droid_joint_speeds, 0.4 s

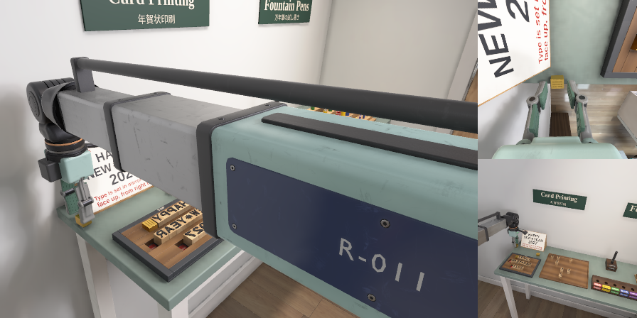R joints 49 84 142 142 0 -85 82, 533 -560 36, 0 0 -100, -75 67 0, 36. Torso joints 665. Base. Camera 294 6 434, -12 -89 -44, -99 11 5

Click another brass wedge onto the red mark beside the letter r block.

[0.00, -0.01, 0.000, 0.000, -0.01, 0.01, 0.00, 0.62, 0.000, 0.000, 0.000, 0.000]
